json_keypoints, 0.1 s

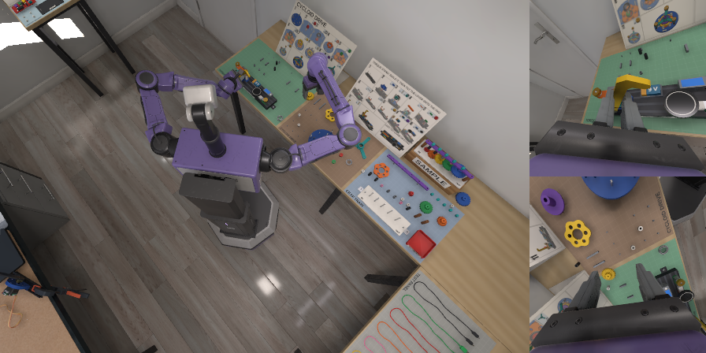R 488 -342 183, 0 0 -100, -54 84 0, 63. L 585 34 136, 84 -19 -50, -50 -64 -59, 17. Base. Camera -349 -288 1374, 30 8 -95, 16 -99 -4
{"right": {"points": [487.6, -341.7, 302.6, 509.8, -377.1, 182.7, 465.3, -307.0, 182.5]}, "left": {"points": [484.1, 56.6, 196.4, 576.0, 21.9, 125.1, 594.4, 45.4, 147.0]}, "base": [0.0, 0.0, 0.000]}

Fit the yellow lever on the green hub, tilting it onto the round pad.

{"right": {"points": [488.2, -341.5, 302.7, 510.4, -376.9, 182.8, 465.9, -306.8, 182.6]}, "left": {"points": [465.0, 33.5, 167.4, 567.7, 11.6, 107.4, 579.8, 27.0, 130.0]}, "base": [-0.3, 0.0, 0.000]}
